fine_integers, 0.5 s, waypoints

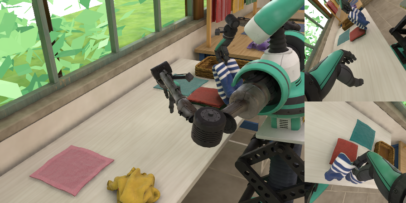R 366 -268 235, -36 11 -93, 88 -27 -38, 0, tips 15 45 121, 22 60 126, 4 58 125, -13 53 122, -28 55 110. L 390 225 219, 0 0 -100, -25 97 0, 69, tips 15 -5 125, 21 -89 125, 4 -89 126, -12 -90 122, -27 -92 108. Base. Camera -257 1318 880, 51 -73 -45, -84 -54 -7
36649,-26848,23473,-22639,-16690,3363,0,1487,4523,12126,2207,5973,12555,406,5799,12491,-1293,5319,12190,-2770,5544,10955,39020,22533,21923,-3975,31122,-38,6924,1492,-480,12455,2115,-8890,12534,389,-8919,12558,-1205,-8986,12198,-2727,-9164,10835,0,0,0

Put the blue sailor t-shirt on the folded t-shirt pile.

49220,-26301,16569,-20886,-19509,3696,0,1811,6532,11119,2025,4268,11867,445,5093,12171,-1289,5281,12177,-2770,5539,10955,39067,22550,21913,-3976,31128,-41,6951,1494,-451,12453,2111,-8936,12532,394,-8939,12560,-1200,-9006,12197,-2717,-9095,10847,-16,-5,-1
